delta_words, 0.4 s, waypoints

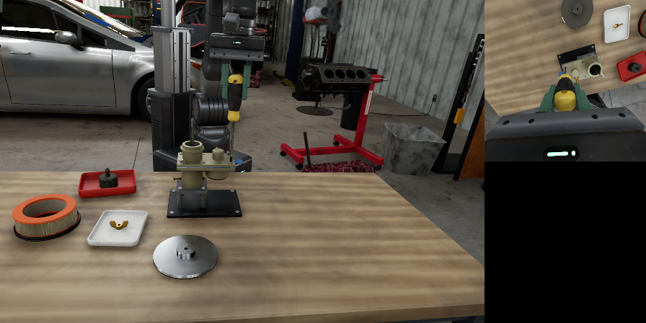R -6 147 733, 0 100 -1, -100 0 6, 32. Base. Camera 439, 3 39 92, 100 -7 0

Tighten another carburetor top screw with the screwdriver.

R right 2 down 2 cw 36 close 10 B500500500
